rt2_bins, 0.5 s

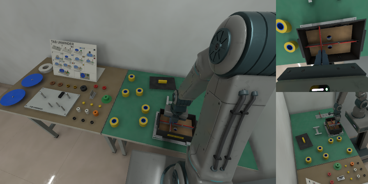R 361 29 919, 1 0 -100, -10 -99 0, 2. Base. Camera 0 163 1570, 64 11 -76, 17 -99 0

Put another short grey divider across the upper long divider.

0 127 128 112 128 128 135 255 128 128 128
